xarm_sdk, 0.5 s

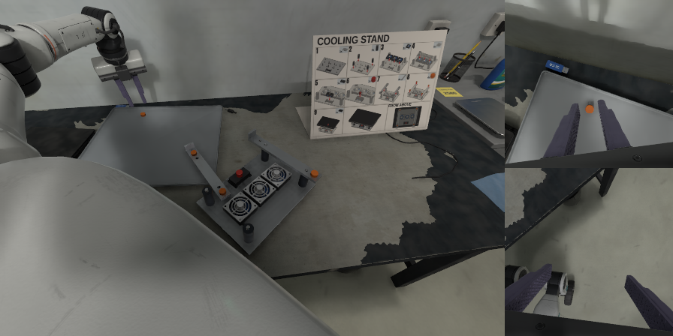R 392 -295 167, 0 0 -100, 0 -100 0, 128. L 402 788 65, 10 25 -96, 93 -37 0, 32. Base. Head 39 49. Camera 131 49 472, 51 41 -75, 62 -78 0
right.set_servo_cartesian([392.0, -295.2, 167.4, -180.0, 0.0, 0.0])
right.set_gripper_position(850)
left.set_servo_cartesian([402.2, 788.3, 64.9, 179.8, -15.9, 68.4])
left.set_gripper_position(215)
base.move(0.0, 0.0, 0.0)
head.move(38.6, 48.9)

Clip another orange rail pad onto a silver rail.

right.set_servo_cartesian([392.0, -295.2, 167.3, -180.0, 0.0, 0.0])
left.set_servo_cartesian([401.7, 786.6, 34.9, 180.2, -16.2, 68.8])
base.move(0.0, 0.1, 0.0)
head.move(38.5, 48.9)
